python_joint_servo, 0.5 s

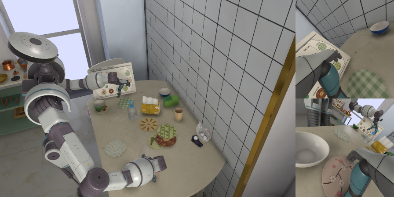R joints 42 64 -61 87 110 -63 -98, 499 -397 7, 1 3 -100, -17 99 2, 119, tips 23 -29 142, 29 146 144, 6 147 145. L joints 12 41 -11 114 8 -89 65, 563 425 104, -2 0 -100, -72 -70 2, 119, tips 21 38 137, 30 -153 138, 6 -153 139. Torso joints 555. Base. Camera 229 -1295 1441, 24 73 -64, 94 -35 -4
right.servo_j([0.739, 1.114, -1.062, 1.510, 1.926, -1.096, -1.712])
right.gripper.move(0.119)
right.move_thumb(0.023, -0.029, 0.142)
right.move_index(0.029, 0.146, 0.144)
right.move_middle(0.006, 0.147, 0.145)
left.servo_j([0.212, 0.714, -0.198, 1.997, 0.145, -1.559, 1.134])
left.gripper.move(0.119)
left.move_thumb(0.021, 0.038, 0.137)
left.move_index(0.030, -0.153, 0.138)
left.move_middle(0.006, -0.153, 0.139)
torso.move(0.555)
base.move(0.000, 0.000, 0.000)

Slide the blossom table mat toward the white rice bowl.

right.servo_j([0.861, 1.008, -1.051, 1.123, 1.869, -1.491, -2.190])
right.move_thumb(0.022, -0.027, 0.144)
right.move_index(0.030, 0.139, 0.147)
right.move_middle(0.006, 0.142, 0.147)
left.servo_j([0.217, 0.713, -0.200, 1.997, 0.143, -1.563, 1.134])
left.move_middle(0.006, -0.152, 0.139)
